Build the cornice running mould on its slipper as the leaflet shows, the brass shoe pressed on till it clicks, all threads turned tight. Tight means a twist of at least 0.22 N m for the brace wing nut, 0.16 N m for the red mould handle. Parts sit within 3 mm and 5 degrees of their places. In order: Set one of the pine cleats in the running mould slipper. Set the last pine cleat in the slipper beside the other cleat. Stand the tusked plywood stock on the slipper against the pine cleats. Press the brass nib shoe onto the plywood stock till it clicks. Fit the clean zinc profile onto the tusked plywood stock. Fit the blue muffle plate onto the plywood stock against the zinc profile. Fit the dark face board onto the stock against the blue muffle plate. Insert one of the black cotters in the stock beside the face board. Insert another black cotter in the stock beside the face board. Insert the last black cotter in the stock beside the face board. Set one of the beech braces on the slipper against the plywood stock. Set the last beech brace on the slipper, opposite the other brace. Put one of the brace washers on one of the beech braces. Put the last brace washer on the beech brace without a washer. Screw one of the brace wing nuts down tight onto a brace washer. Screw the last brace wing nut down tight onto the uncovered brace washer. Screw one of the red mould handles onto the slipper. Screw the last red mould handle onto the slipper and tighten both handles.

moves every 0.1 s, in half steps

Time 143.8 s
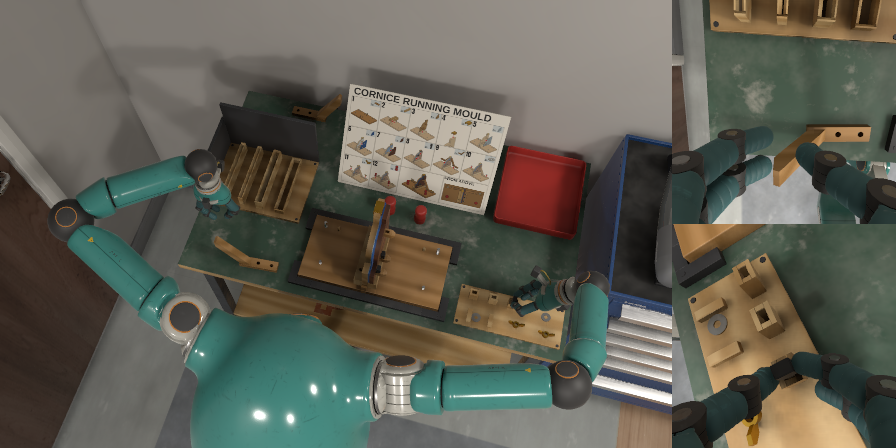C564 R601918396447583515559523578016t500488645i512513644m488530647e602839325 L414886445500600501597501474015t500517646i512484647m488484647e348825409

R500484500t500505499
R500472500
R501464502
R501470502i500495498
R500482500
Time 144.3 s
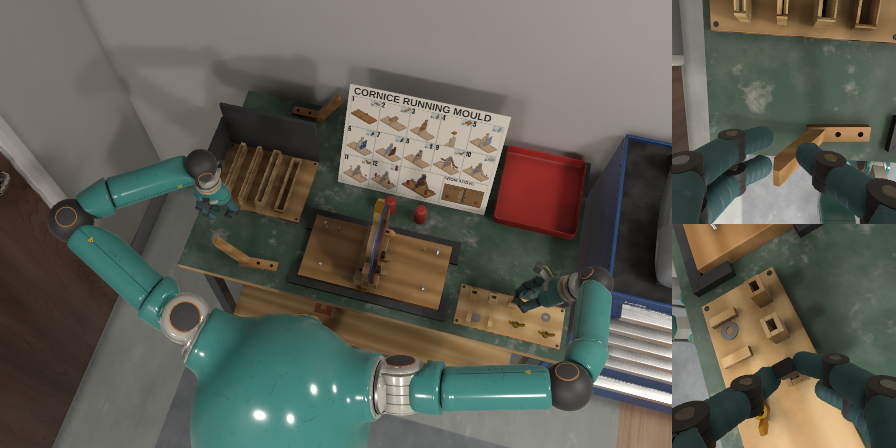C564 R601911396447583515559523578016t500489645i512514645m488530647e601836323 L414886445500600501597501474015t500517646i512484647m488484647e348825409

R499492498
hold
R500500500
hold
R498498501
R487482505
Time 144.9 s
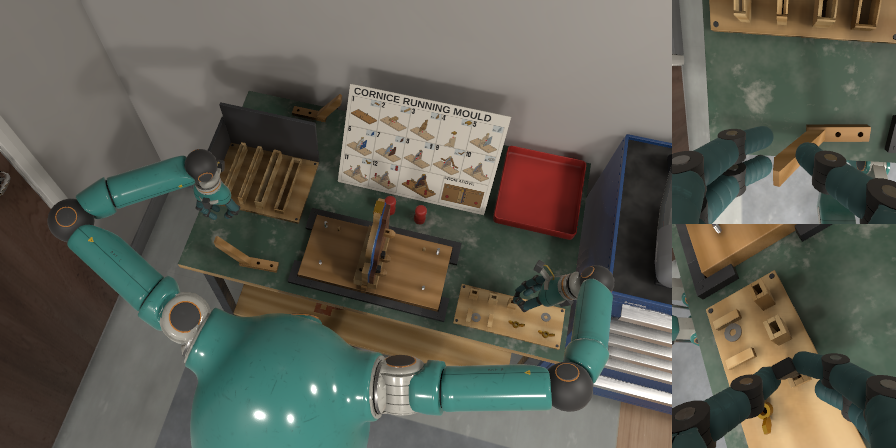C564 R600910396447583515559524578015t500489645i512514645m488530647e601836323 L414886445500600501597501474015t500517646i512484647m488484647e348825409

R473464513
R449454524
R429450532500498500500
R419448535
R420448537500498500500
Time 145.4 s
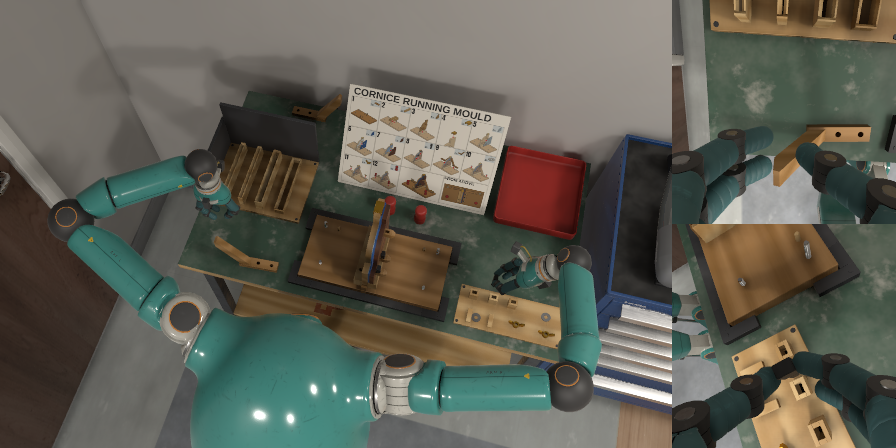C564 R584897403447583514558523578015t500489645i512514645m488530647e600832322 L414886445500600501597501474015t500517646i512484647m488484647e348825409

R418450538
R418450538500498500500
R416452537
R414456537503498501500
R413462540503496501500e503518548
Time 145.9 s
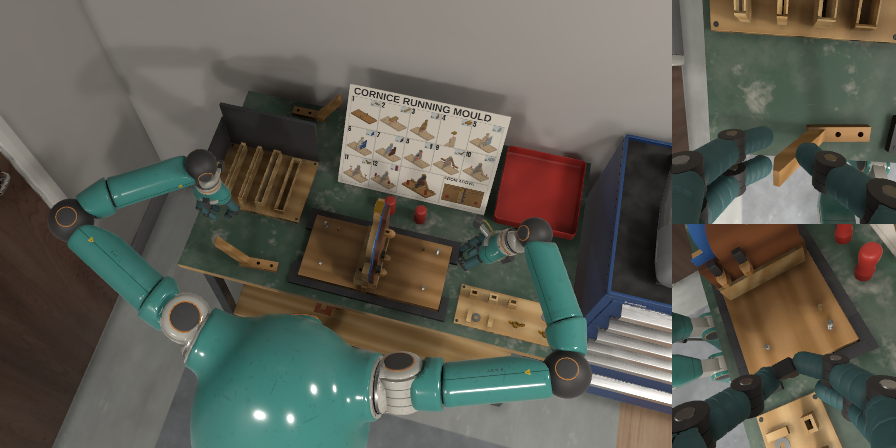C564 R561884413447584514556522580015t500489645i512514645m488530647e601835329 L414886445500600501597501474015t500517646i512484647m488484647e348825409

R411466541e501520559
R409470541e498520567
R409472541501498502500e495520575
R406478540e488520580
R406484538e483518579
